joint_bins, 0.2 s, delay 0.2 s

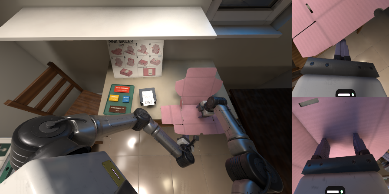R joints 69 10 -92 46 81 -71 -96, 644 -99 795, -3 3 -100, -73 -69 0, 66. L joints 41 -6 -95 77 -9 -95 86, 440 -120 757, 77 20 -61, 5 -97 -26, 0. Torso joints 358. Base. Head 43 63. Camera 206 43 1487, 33 31 -89, 68 -73 0

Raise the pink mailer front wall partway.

128 128 128 127 128 128 128 179 137 136 132 144 135 123 121 0 129 128 128 128 128 128
